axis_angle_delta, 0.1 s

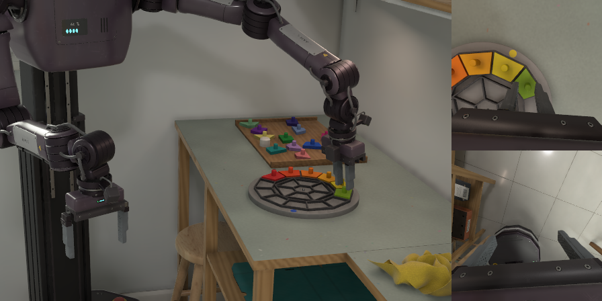R 481 -167 811, 0 0 -100, 0 -100 0, 110. L 572 487 833, 1 17 -98, 100 -6 0, 28. Base. Camera 1632 -748 1465, -74 59 -33, 61 79 3

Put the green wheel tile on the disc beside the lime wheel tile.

right position: 0.0 0.0 0.0; rotation: 0.61 -0.79 0.01 0.1
left position: -2.5 1.2 1.8; rotation: -0.32 0.77 0.56 0.1
